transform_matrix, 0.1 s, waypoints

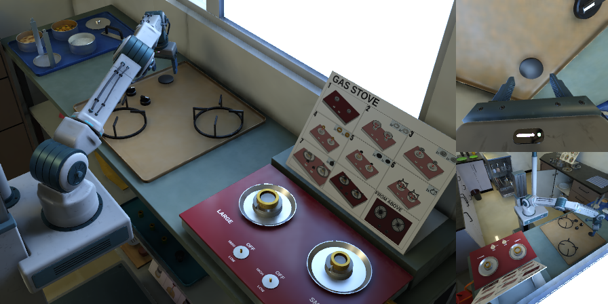R 646 453 60, 16 13 -98, -63 78 0, 74. Base. Camera -189 -1023 1114, 46 60 -66, 79 -61 0
matrix: -0.762 -0.626 0.165 0.646 -0.612 0.780 0.129 0.453 -0.209 -0.002 -0.978 0.060; gripper: 0.074
base: 0.000 0.000 0.000

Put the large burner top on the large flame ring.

matrix: -0.770 -0.617 0.164 0.647 -0.605 0.787 0.123 0.454 -0.205 -0.005 -0.979 0.032
